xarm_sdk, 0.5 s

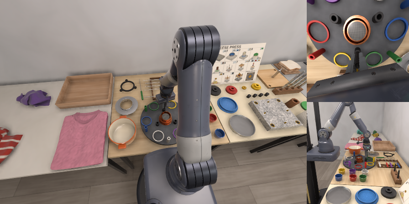R 459 18 79, 1 0 -100, -26 97 0, 11. Base. Head -7 54. Camera 13 145 764, 58 -7 -81, -12 -99 0
arm.set_servo_cartesian([459.1, 17.8, 79.1, 180.0, 0.3, -164.9])
arm.set_gripper_position(84)
base.move(0.0, 0.0, 0.0)
head.move(-6.9, 54.4)

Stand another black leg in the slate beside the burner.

arm.set_servo_cartesian([459.6, 17.3, 79.5, 180.0, 0.3, -164.9])
arm.set_gripper_position(184)
